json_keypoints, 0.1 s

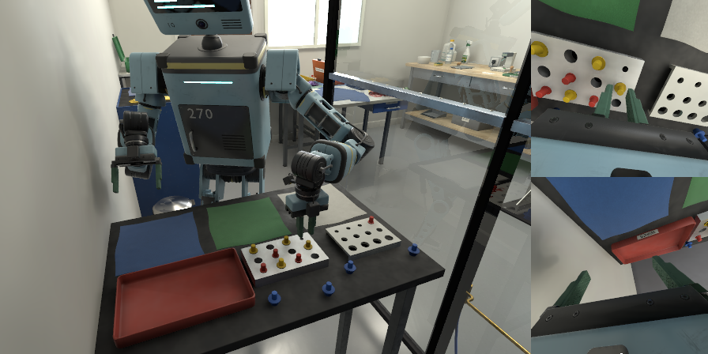R 432 -141 196, 63 22 -75, -34 94 -1, 110. L 422 359 81, 0 0 -100, -50 86 0, 24. Base. Camera 1164 374 629, -88 -15 -45, -17 99 -2
{"right": {"points": [356.4, -167.2, 285.8, 453.7, -202.2, 196.7, 410.1, -79.7, 195.9]}, "left": {"points": [422.3, 359.2, 201.2, 410.7, 378.6, 81.3, 433.1, 340.2, 81.1]}, "base": [0.0, 0.0, 0.000]}

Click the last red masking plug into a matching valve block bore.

{"left": {"points": [396.9, 394.8, 201.1, 385.0, 414.2, 81.2, 407.4, 375.8, 81.0]}}
